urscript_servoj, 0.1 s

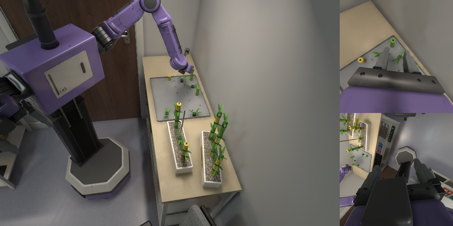R joints 154 68 67 103 -3 -131 101, 401 -292 526, 14 26 -95, -17 -94 -28, 94. L joints 146 37 -25 112 57 52 132, 372 629 157, 1 70 -71, 100 0 0, 40. Torso joints 833. Base. Camera 856 -340 1014, -33 54 -77, 81 59 6
servoj([2.6844, 1.1890, 1.1747, 1.8013, -0.0512, -2.2937, 1.7596]) # right
rq_move(0) # right
servoj([2.5515, 0.6453, -0.4389, 1.9468, 0.9914, 0.9019, 2.2955]) # left
rq_move(147) # left
set_torso([0.833])
set_base([0.000, 0.000, 0.0000])

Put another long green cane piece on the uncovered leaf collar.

servoj([2.4542, 0.7729, -0.4666, 1.7863, 0.9191, 0.8207, 2.2996]) # left
set_base([0.000, 0.000, -0.0003])
